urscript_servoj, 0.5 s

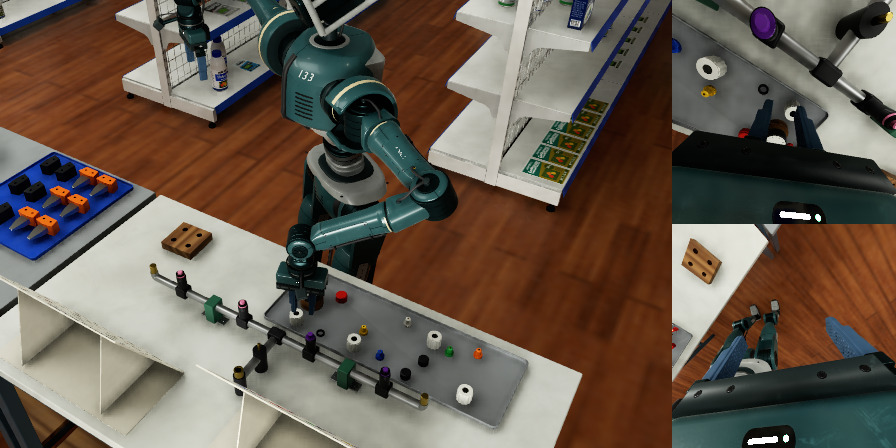R joints -11 113 36 128 -58 93 -131, 300 -297 1226, 0 0 -100, 0 -100 0, 110. L joints 88 93 -115 119 -104 66 -99, 299 423 940, 0 0 -100, 79 -61 0, 31. Torso joints 506. Base. Camera 721 1441 2127, -34 -68 -65, -90 44 1
servoj([-0.1971, 1.9694, 0.6280, 2.2424, -1.0089, 1.6303, -2.2880]) # right
rq_move(0) # right
servoj([1.5383, 1.6258, -2.0155, 2.0805, -1.8127, 1.1543, -1.7254]) # left
rq_move(183) # left
set_torso([0.506])
set_base([0.000, 0.000, 0.0000])

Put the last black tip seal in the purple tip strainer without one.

servoj([-0.1955, 1.9681, 0.6278, 2.2439, -1.0094, 1.6313, -2.2873]) # right
servoj([1.4021, 1.6337, -2.1229, 2.0192, -1.9188, 0.9238, -1.6497]) # left
